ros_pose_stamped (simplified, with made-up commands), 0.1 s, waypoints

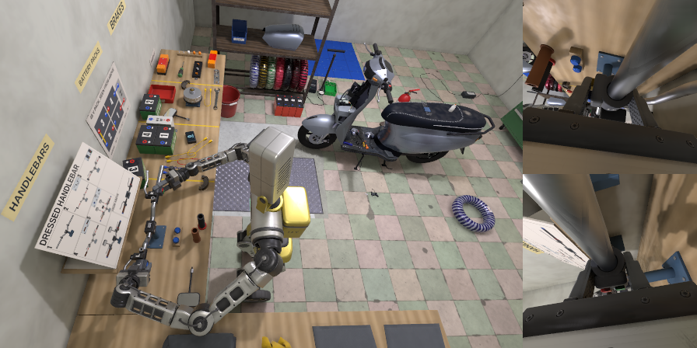R 557 -190 160, 76 65 -2, -2 0 -100, 41. L 555 173 157, 0 -66 -75, 100 0 1, 53. Base. Camera 201 466 1353, -12 -54 -83, -99 4 12
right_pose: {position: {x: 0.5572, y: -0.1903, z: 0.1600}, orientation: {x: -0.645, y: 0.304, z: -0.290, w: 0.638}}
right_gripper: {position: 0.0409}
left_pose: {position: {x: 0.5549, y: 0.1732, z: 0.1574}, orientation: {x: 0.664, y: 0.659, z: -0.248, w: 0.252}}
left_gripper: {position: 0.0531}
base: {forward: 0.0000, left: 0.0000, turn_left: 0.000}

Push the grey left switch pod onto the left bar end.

right_pose: {position: {x: 0.5586, y: -0.1853, z: 0.1590}, orientation: {x: -0.647, y: 0.297, z: -0.285, w: 0.642}}
right_gripper: {position: 0.0011}
left_pose: {position: {x: 0.5551, y: 0.1680, z: 0.1573}, orientation: {x: 0.668, y: 0.650, z: -0.254, w: 0.258}}
left_gripper: {position: 0.0432}
base: {forward: 0.0002, left: 0.0000, turn_left: 0.000}
